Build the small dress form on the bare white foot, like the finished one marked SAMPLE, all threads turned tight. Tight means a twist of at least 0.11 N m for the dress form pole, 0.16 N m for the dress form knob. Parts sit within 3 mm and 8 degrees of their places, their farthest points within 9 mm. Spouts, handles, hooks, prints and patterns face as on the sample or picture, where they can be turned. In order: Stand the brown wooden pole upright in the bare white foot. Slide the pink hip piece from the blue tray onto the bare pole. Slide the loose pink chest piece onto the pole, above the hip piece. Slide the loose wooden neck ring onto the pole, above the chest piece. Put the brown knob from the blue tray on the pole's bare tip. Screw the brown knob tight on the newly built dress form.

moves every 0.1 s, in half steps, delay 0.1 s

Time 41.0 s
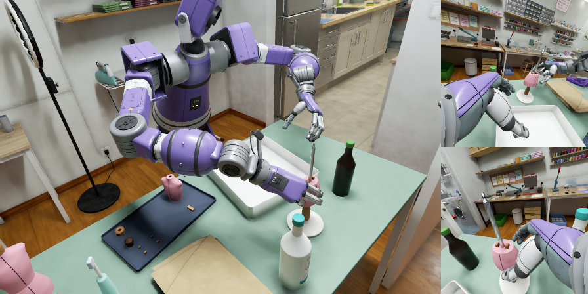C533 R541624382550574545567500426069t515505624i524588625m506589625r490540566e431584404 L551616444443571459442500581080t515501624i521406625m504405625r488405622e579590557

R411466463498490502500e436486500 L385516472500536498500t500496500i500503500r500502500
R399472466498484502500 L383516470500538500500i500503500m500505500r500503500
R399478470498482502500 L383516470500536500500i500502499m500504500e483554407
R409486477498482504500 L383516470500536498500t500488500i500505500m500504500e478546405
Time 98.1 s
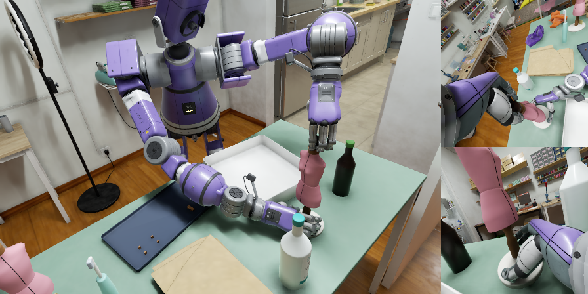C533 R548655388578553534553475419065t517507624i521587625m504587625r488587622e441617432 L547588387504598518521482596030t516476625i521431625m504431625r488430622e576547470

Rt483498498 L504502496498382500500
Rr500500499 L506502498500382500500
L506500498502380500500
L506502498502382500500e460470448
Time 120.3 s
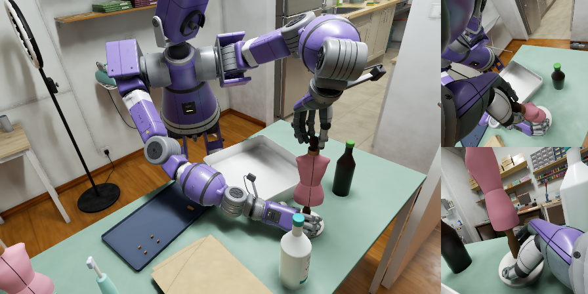C533 R549655388578553534553475419064t516508624i521587625m504587625r487588622e441617432 L548588387504598483525483405029t516477625i521433625m504433625r488435622e551540441

L500502498500478500500
L500502498500454500500e506500504
Rr500499500 L500502498500424500500
L500502498500402500500
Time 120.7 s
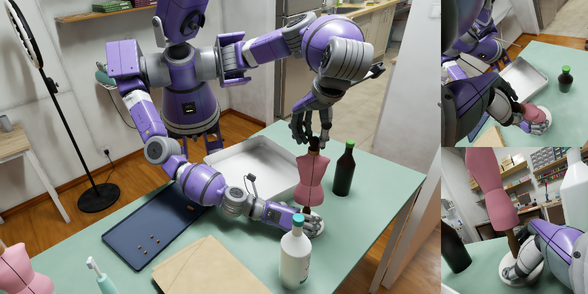C533 R549655388578553534553475419064t516508624i521587625m504587625r488587621e441617432 L548588387507598484539482410030t515476625i521431625m504431625r487430622e552540442

Rt481495498 L500502496500390502500
L498502496500382502500e556514548
Rr500499501 L498502496500382502500
L500502496500382500500e562520566
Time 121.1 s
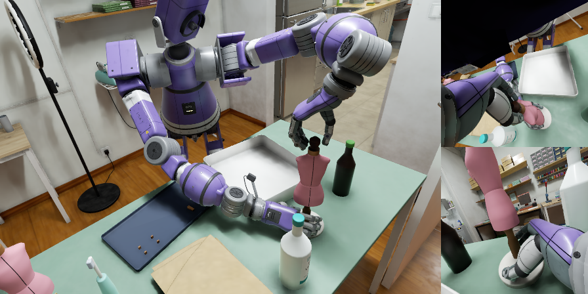C533 R549655388578553534553475419064t516508624i521587625m504587625r488587621e441618432 L548588387517598495594482469030t515476625i521431625m504431625r487430622e560542448

Rt481495497 L500500494500382500500
L502500494500382500500
Rr500501500 L502500494498382502500e542516562
Rt481495497 L502502496498382502500
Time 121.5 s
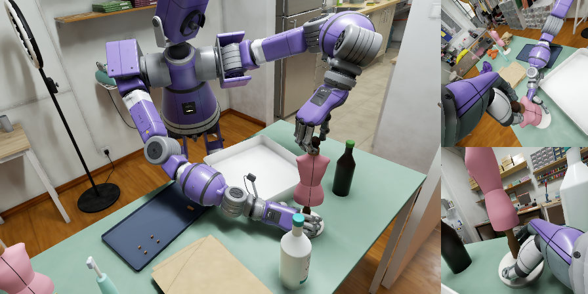C533 R549655388578553534553475419064t516508624i521587625m504587625r488587622e441617432 L547588387516598509585481549030t515476625i521431625m504431625r487430622e570544461

Rt481494497 L504502496500384502500e525518539
L502500494500384500500e515516525
L504502494500382500500
Rt482494497 L504502496500380500500e498502494
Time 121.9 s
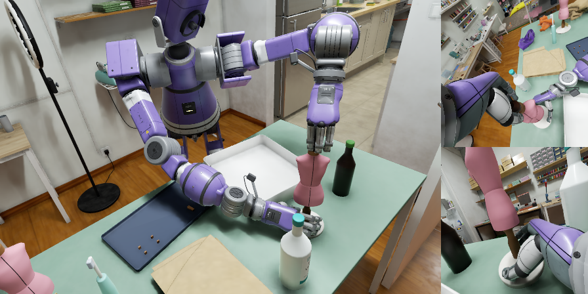C533 R549655388578553534553475419064t516508624i521587625m504587625r488588622e441617432 L547588386504598517523482596030t515476625i521431625m504431625r487430622e576548470

L504500496500380500500
L504502496500382500500
L506502498500380500500e473474463
L506502498500380500500
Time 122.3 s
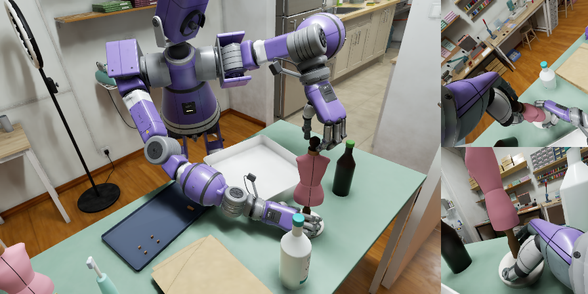C533 R549655388578553534553475419064t516508624i521587625m504587625r488588622e441617432 L548588386490598515444482581030t515476625i521431625m504431625r487430622e574547467

Rt482495498 L506502500500382500500e460470450
Rt482496498 L504504500500380500500
L502500500500382498500e450474446
Rt481496497 L502502502502382500500
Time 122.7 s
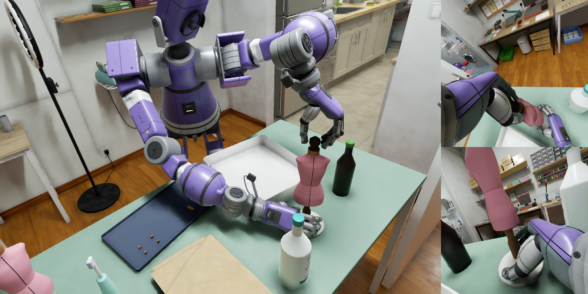C533 R549655388578553534553475419064t516508624i521587625m504587625r488588622e441617432 L548588386482598502403482513030t515476625i521431625m504431625r487430622e567541458

L502500502502382500500e452490450
L502504502502384500500e452486456
L500502502500390498500
L500500500500404500500e467496473
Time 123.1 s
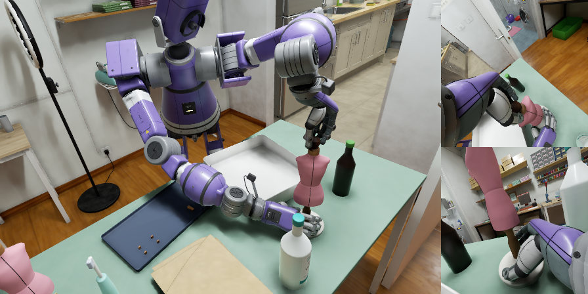C533 R549655388578553534553475419064t516508624i521587625m504587625r488588622e441617432 L548588386485598490418482445030t515476625i521431625m504431625r487430622e557538447

L502504500500430500500
L502500498500460500500
L502502498500482500500e494496498
Rt481497497
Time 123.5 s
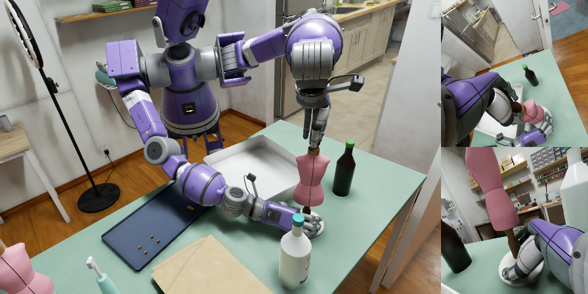C533 R549655388578553534553475419064t516508624i521587625m504587625r488588622e441618432 L548588387493598484457483411030t515476625i521431625m504431625r487430622e553538443

hold
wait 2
Rt482498498
L502502496
Lt500495499i500502500m500502500r500503500
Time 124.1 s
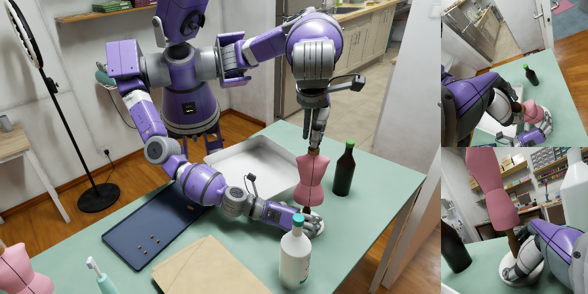C533 R549655388578553535553475419064t516508624i521587625m504587625r488588622e441617432 L548588386493598484459482411030t515476625i521431625m504431625r487430622e552537443

Rt481498498 Lt500493499i500507500m500508500r500506500
Lt500494500i500510500m500510500
Rr499499500 Lt500499500i500504500m500505500r500506500
Rr500499500 Lm499500500r500506500
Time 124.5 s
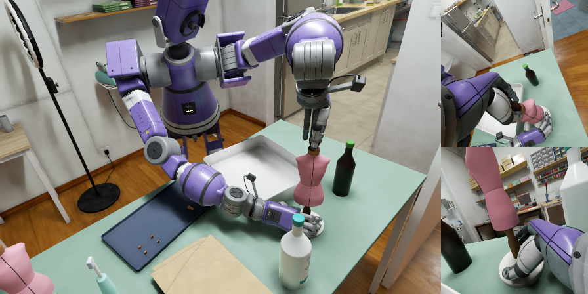C533 R549655388578553535553475419063t516509624i521587625m504587625r488588622e441617432 L548588386493598484459482411020t515472624i521437625m504437625r487435622e552538443

Lt500495498i500501499m500500499r500506500
L502502496500502500500t501492498i500503499m500501499
L502502496500516500500m500502499
Rt481497497 L502500498500534500500
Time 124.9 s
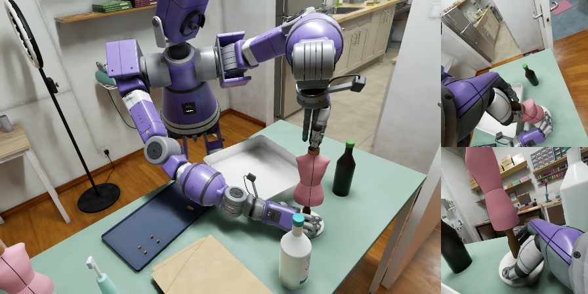C533 R549655388578553535553475419063t516509624i521587625m504587625r488588622e441617432 L548588386493598484458482411019t515471624i521437625m504437625r487442622e552538443

L504500498500564500500i500504499m500503499
Rr499499499 L504500496502588500500t499495499
L502500494500608500500t499494499e529486535
Rt481497498 L502502494500614500500
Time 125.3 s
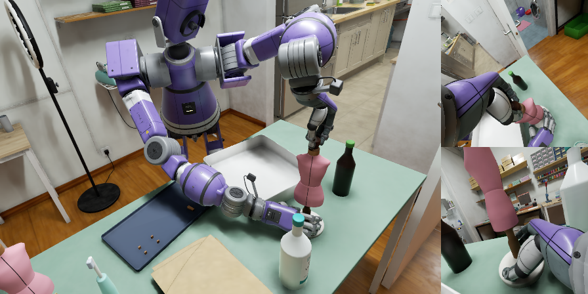C533 R549655388578553535553475419064t516508624i521587625m504587625r488588621e441618432 L548589386486598490420483442018t516471624i521438625m504438625r488442622e555537446

L502500496500614500500
L500500494500614500500
L500502494500616500500
Rr500499501 L498502496500618500500e554546548
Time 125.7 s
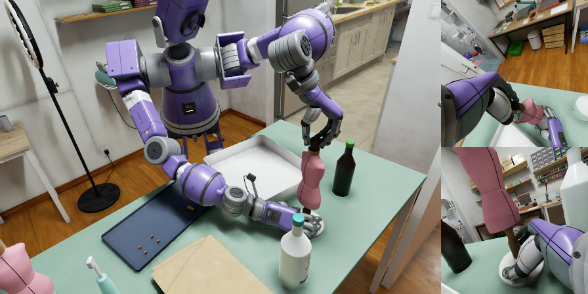C533 R549655388578553535553475419063t516509624i521587625m504587625r487587621e441618432 L548589386483599503403483518018t516471624i521438625m504438625r488442622e563537455

L500502496500616500500
Rt481496497 L500502496500616502500
L498500498500614500500
L498502498500618500500e523526531
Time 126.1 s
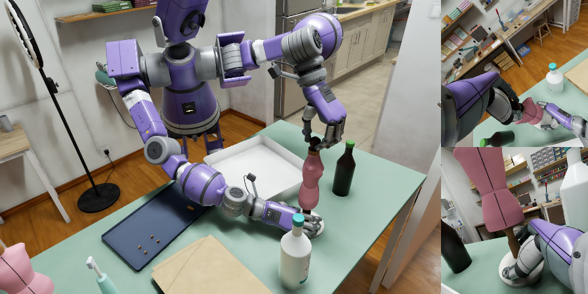C533 R549655388578553534553475419063t516509624i521587625m504587625r487587622e441617432 L547589386491598515447483583018t516471624i521438625m504438625r488442622e573545465

Rt482496498 L498502498502618500500
L498502498502616502500
Rt482496498 L498502500500618502500
Rt482495497 L500502500500618502500e493512478
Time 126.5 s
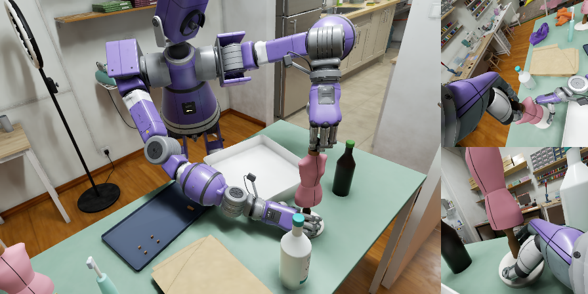C533 R549655388578553534553475419064t516509624i521587625m504587625r487587622e441617432 L547589386505598517525482595018t516471624i521438625m504438625r488442622e576550469

L500502500502616502500
L500502500502616502500
L500502502502618502500
Rr500500499 L500502502502616500500e458492436
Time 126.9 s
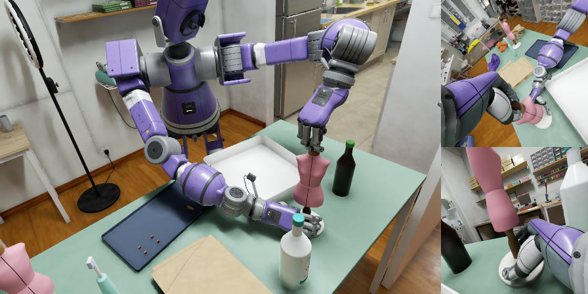C533 R549655388578553534553475419064t516508624i521587625m504587625r487587622e441617432 L548589386516598508587483547018t516470624i521438625m504438625r488442622e574553462

Rr500500499 L500502500502618500500t498495498
Rr500501500 L502500500502618500500
Rt482496498r500500501 L502502502502618500500e444492434
L502500502502616500500e444474446
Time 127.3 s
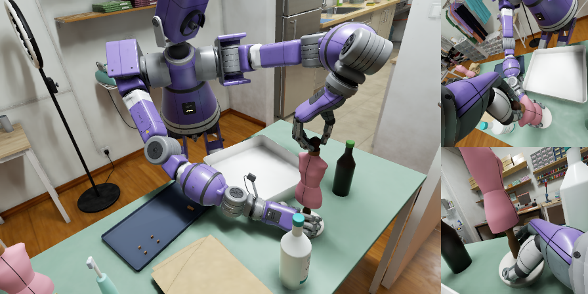C533 R549655388578553534553475419064t516508624i521587625m504587625r488588621e441617432 L548589386517598493593482468017t516470624i521437625m504438625r488442622e565552450

L502500500502610500500e443452460
L502500498502600498500e447442474
L502500500502582498500e459450484
L502500500502558500500t499495499i500503499m500502499e472466491
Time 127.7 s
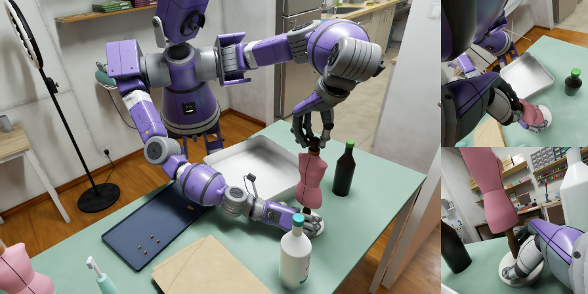C533 R549655388578553534553475419064t516508624i521587625m504587625r488588622e441618432 L548589386508598484547482414017t515471624i521438625m504438625r488442622e555545442

L502500498502532500500t499498500i500501500m500501500
Rr500500499 Lt501500500i500499500m500499500
Rt482495497 Lt500501500r500499500
Lt500502500i500498500m500498500r500497500
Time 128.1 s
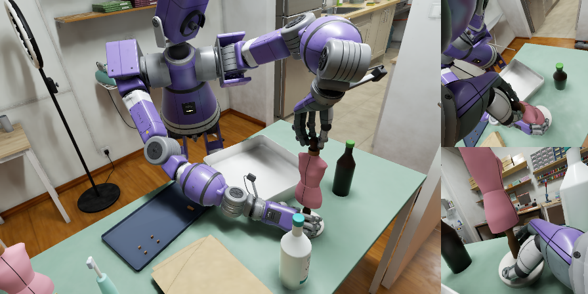C533 R549655388578553534553475419064t516508624i521587625m504587625r488588622e441618432 L548589386505598483529483406019t516471624i521437625m504438625r488442622e551541441

Lt499502500i500497500m500497500r500496500
Lt500503500i500496500m500496500r500496500
Rt482495498r500500501 Li500496500m500496500r500496500
Lt500501500i500497500m500496500r500492500
